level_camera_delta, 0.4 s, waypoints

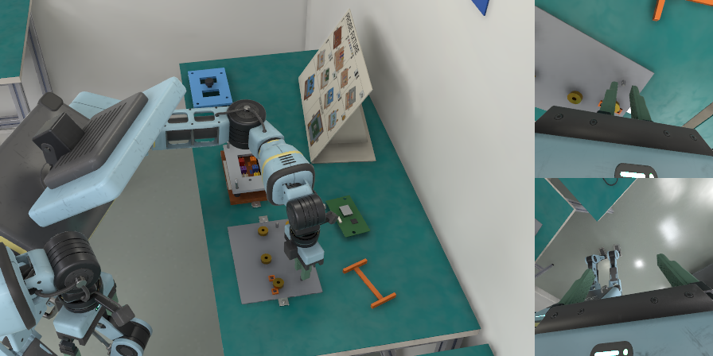R -287 990 620, 0 100 0, -29 0 -96, 110. L 90 1292 1002, 0 100 0, 43 0 -90, 22. Base. Camera 1337, 0 70 72, 100 0 0

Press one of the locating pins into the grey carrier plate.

R500500500 L500519501 B500500500
